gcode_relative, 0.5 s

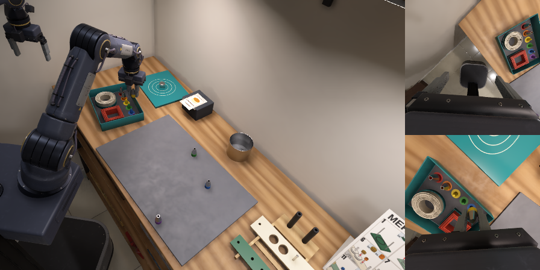R 561 -304 965, -1 0 -100, -9 -100 0, 23. L 472 57 1154, 0 0 -100, 0 -100 0, 110. Base. Camera -399 -638 1791, 68 -1 -73, 11 -99 12

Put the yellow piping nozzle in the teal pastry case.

T1 G91 G1 X30.1 Y46.7 Z-25.2 A0.2 B-0.2 C0.6 S19.5
T2 G91 G1 X0.0 Y0.3 Z0.0
